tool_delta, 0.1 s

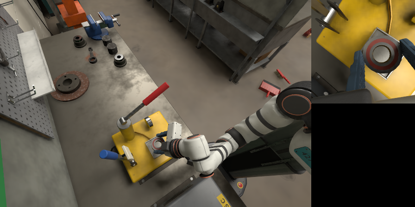R 24 633 125, -57 82 9, 16 0 99, 61. Camera 773, 2 87 49, 100 -3 0

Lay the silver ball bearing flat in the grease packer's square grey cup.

R494503513500500500490
